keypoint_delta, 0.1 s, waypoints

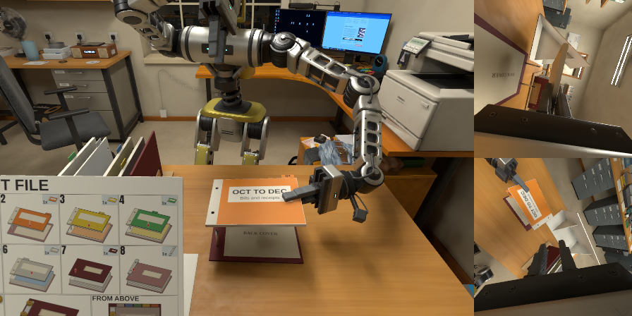R -45 119 598, -6 80 -60, -30 -59 -75, 24. L 120 401 438, -96 8 -27, -8 -100 -4, 8. Base. Camera 1327, 0 55 84, 100 -1 0

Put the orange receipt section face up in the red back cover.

R500500500500500500500500500 L504537502501505495500490493 B500500500
